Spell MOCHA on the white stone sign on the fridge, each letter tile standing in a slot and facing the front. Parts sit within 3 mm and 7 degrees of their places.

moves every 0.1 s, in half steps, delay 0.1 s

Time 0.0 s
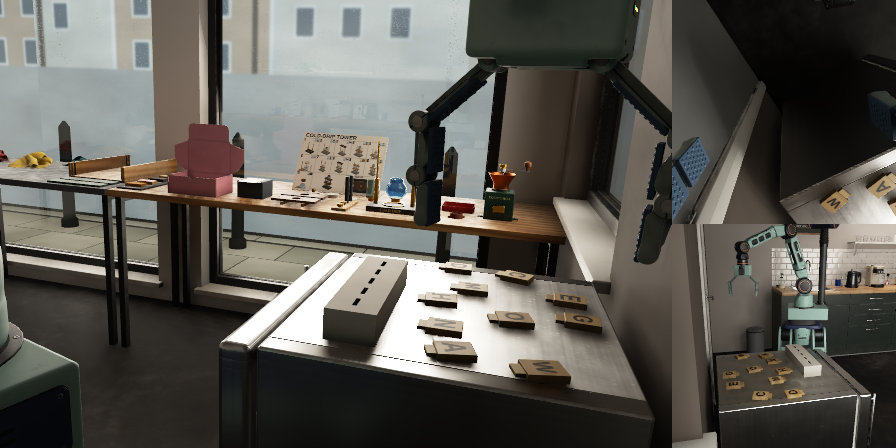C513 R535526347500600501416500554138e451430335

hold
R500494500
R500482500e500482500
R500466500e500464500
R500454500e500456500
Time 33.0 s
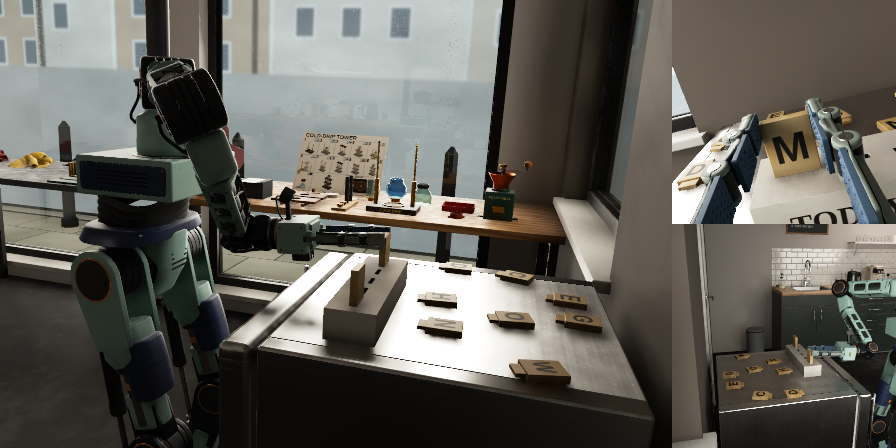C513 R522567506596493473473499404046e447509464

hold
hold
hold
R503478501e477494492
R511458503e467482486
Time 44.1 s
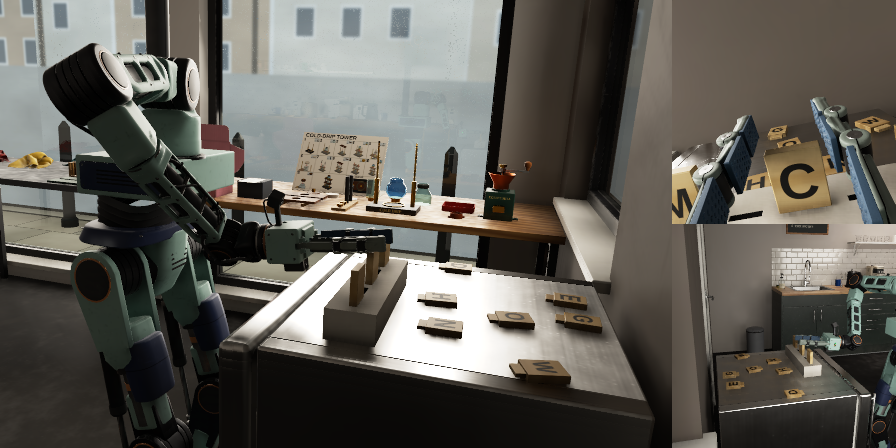C513 R522561479596492474474497404054e413500457

R568502490509496550500
R574506489510496552500e577360545
R577510487511496553500e586366560
R578514485510496552500e590386572
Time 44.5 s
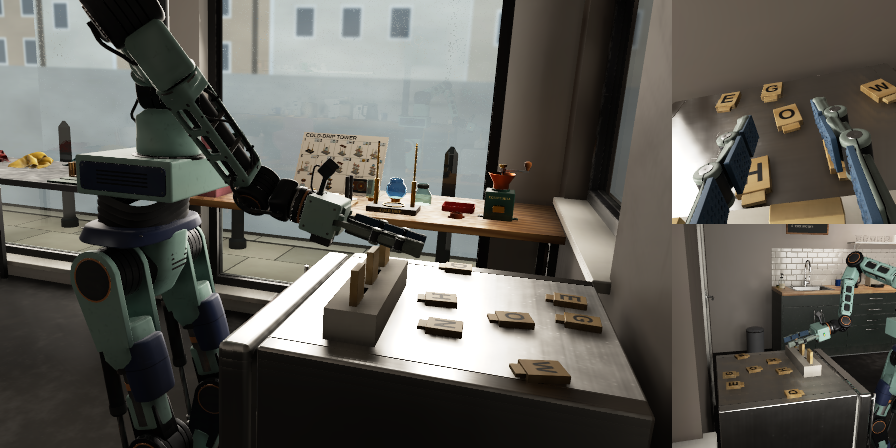C513 R537562477593529478479495402054e426471463

R581514485510496552500
R583516484510498552500
R576518488511498549500
R569518489511498544500
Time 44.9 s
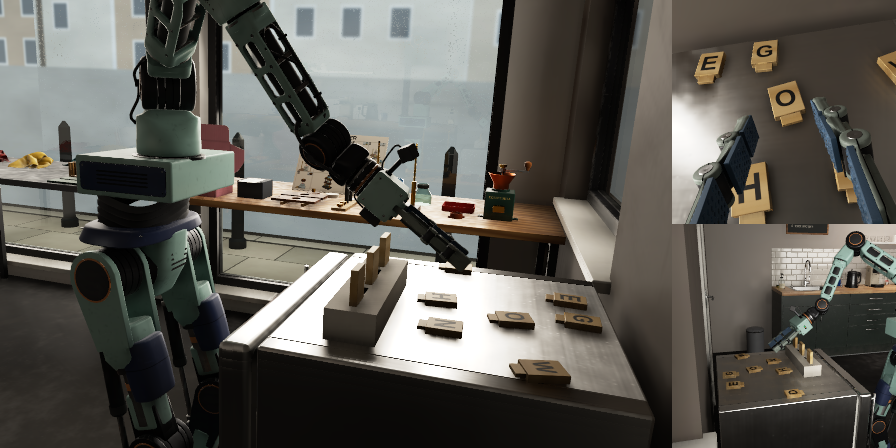C513 R555565474576563484484495401054e447451480

R560516490509498541500
R554514491507498537500
R552516492506498536500
R550520491504498537500e586562553
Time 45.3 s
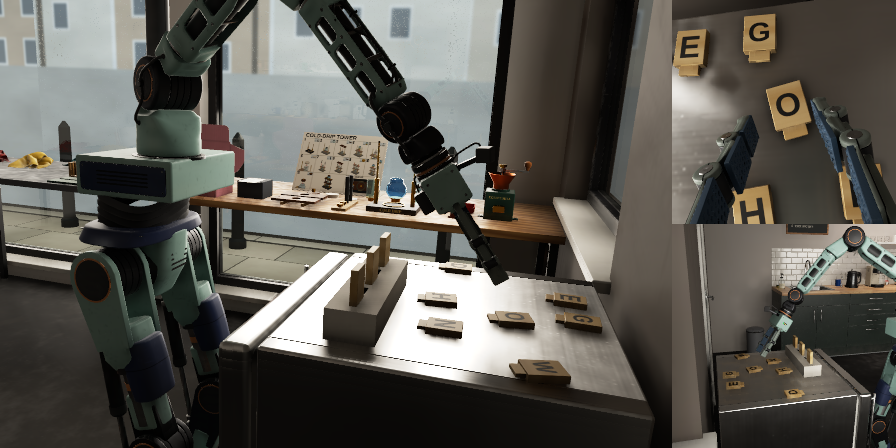C513 R569568471554584492487499401054e471449500

R547520490505498534500e576580534
R543520490504500528500e561588519
R536518494502500520500
R528518494501500513500
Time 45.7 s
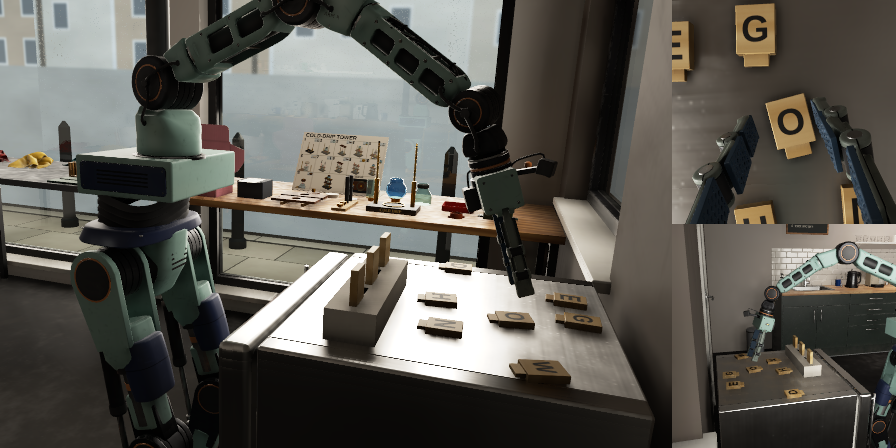C513 R580572470532595497489500401054e488466507

R521518493500500509500
R516518496
R508512498500500500500
hold
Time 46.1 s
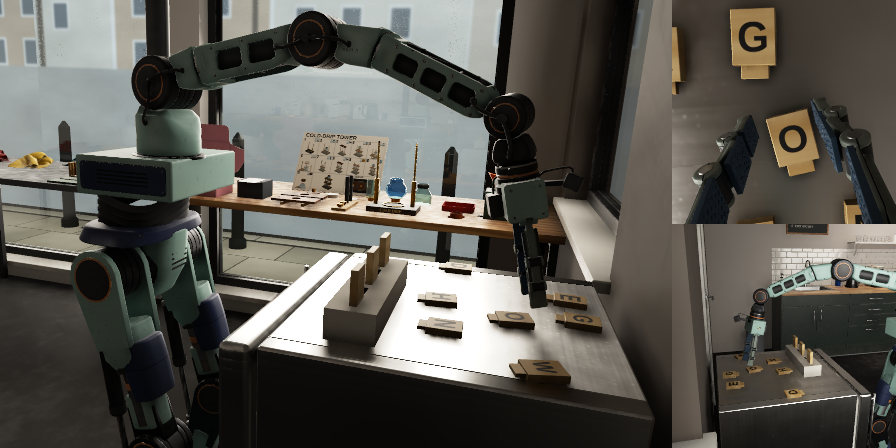C513 R585576469524597498490500401054e493481508

hold
hold
R504514498
R507530496
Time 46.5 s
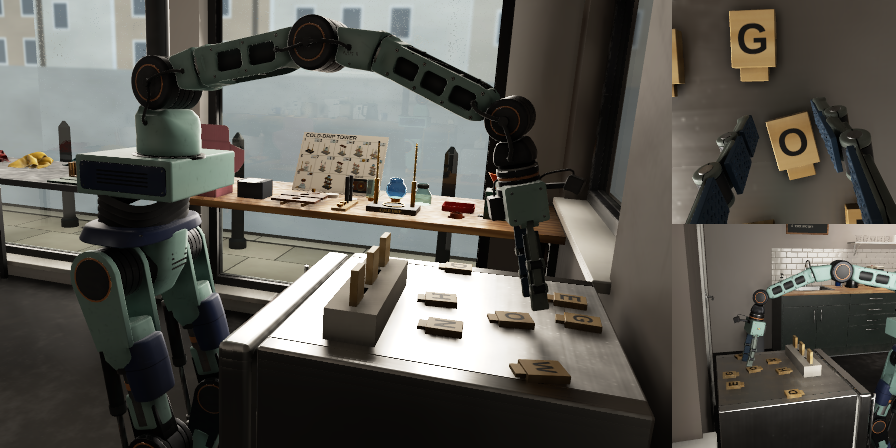C513 R585576469524597498490500401054e493481508

R506536499
R503530501
R500522500
R500516500
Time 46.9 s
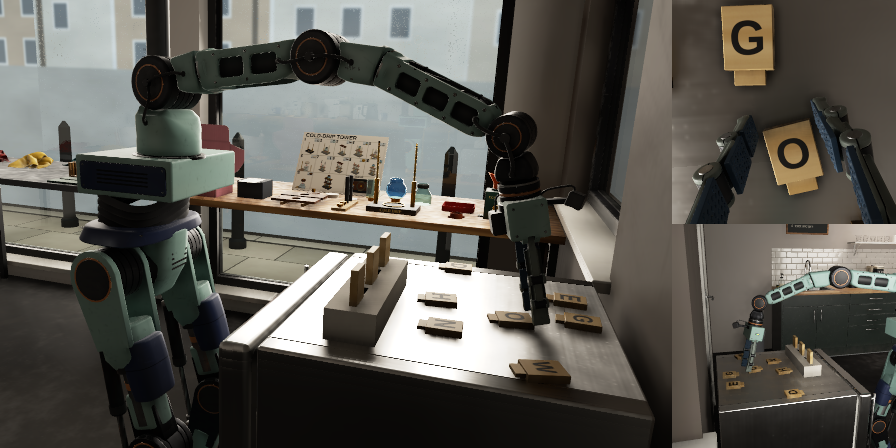C513 R586583469524597498490500401054e494488507

hold
hold
hold
hold
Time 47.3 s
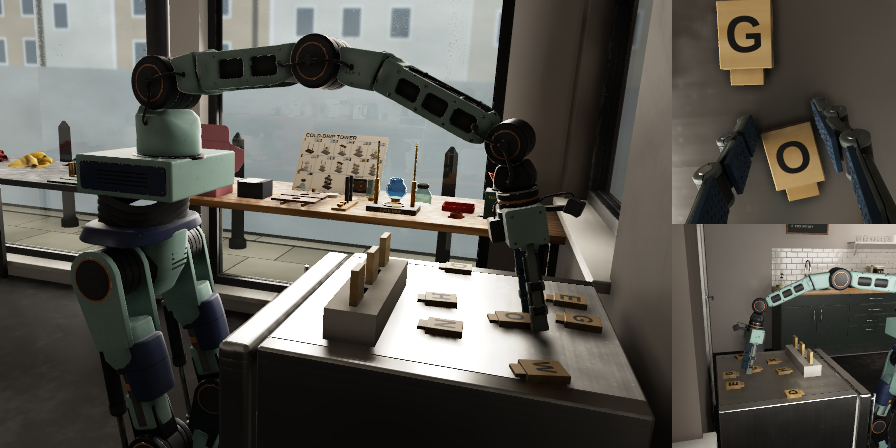C513 R586585469524597498490500401054e495489507

R499500498500500500460
R499500498500500500460
R500500500500500500460
R500500500500500500460
R500500500500500500490
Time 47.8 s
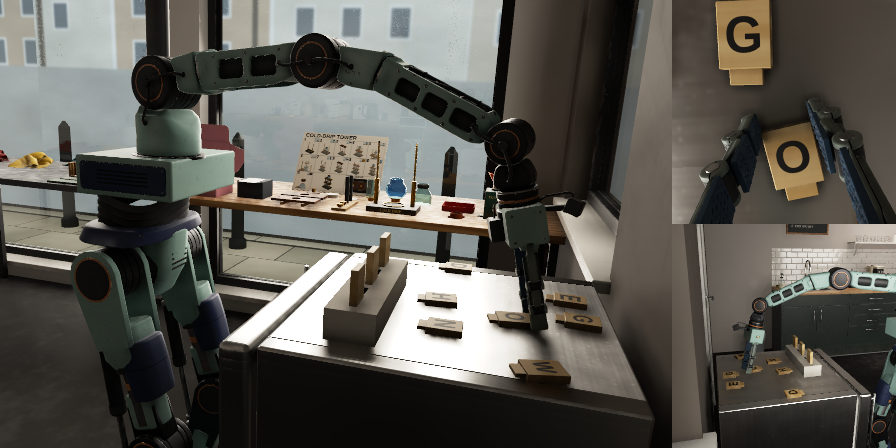C513 R586585469524597498490500401045e494489507

R500500500500500500490
R500500500500500500490
hold
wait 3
R500486500
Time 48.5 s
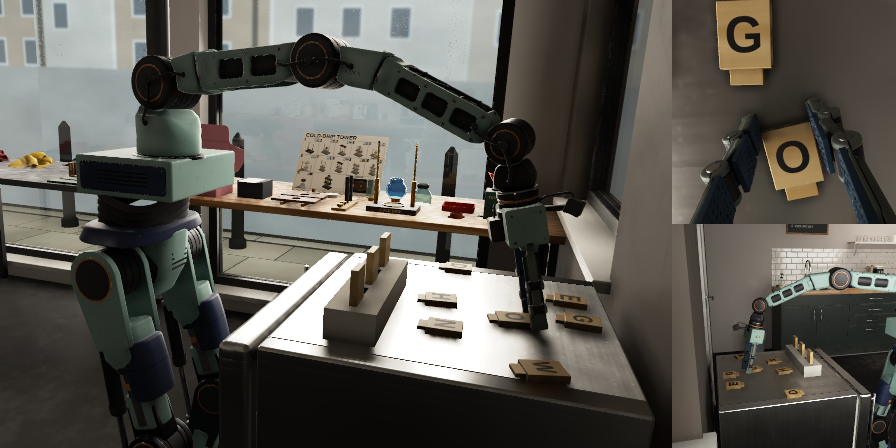C513 R586585469524597498490500401044e494489507

R498472501
R492464502500500496500
R485464506498500492500
R477462508497500486500
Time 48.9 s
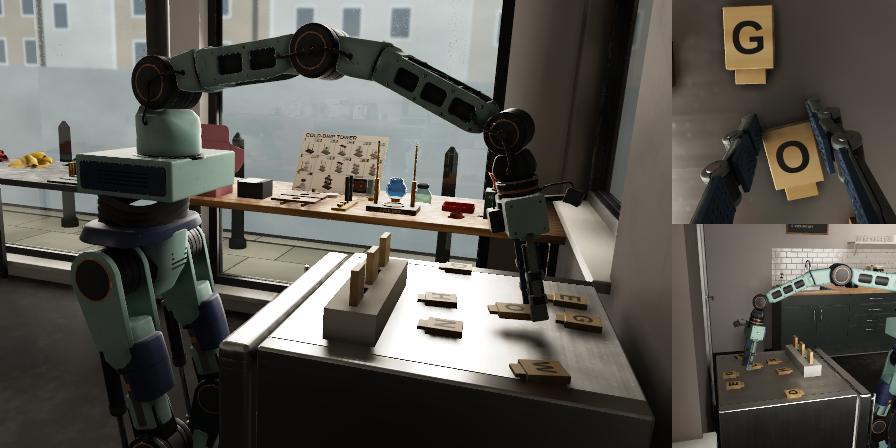C513 R585580469526597497490500401044e493483507

R470464512497502481500
R463466516495502475500
R457466517495502471500
R452468520495502466500
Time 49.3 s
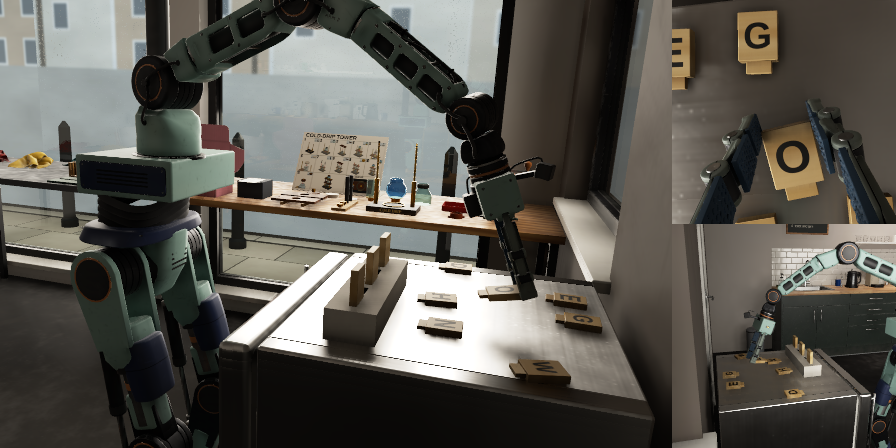C513 R579572471540592493488498401044e485461508

R447470520493502463500
R445474521492502461500
R444474522492502461500e393496404
R437472523492502456500e388518399
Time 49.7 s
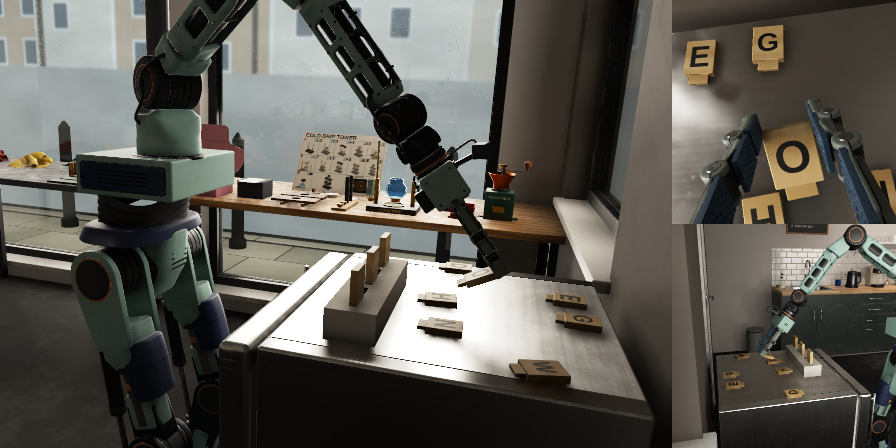C513 R568566475563577487485496401044e466447496

R433470528493502454500
R428472530493502449500
R427474529492502448500
R428480530491502446500e436606421
